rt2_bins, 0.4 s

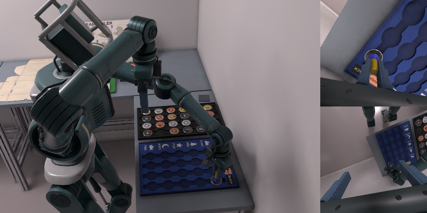R 318 -152 518, 0 0 -100, 0 100 0, 110. L 562 -35 53, -1 1 -100, -59 81 1, 15. Base. Camera 437 -905 1059, -9 79 -61, 100 8 -4

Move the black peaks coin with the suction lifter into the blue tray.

0 128 128 128 128 128 128 0 127 132 126 102 123 128 255 128 128 128
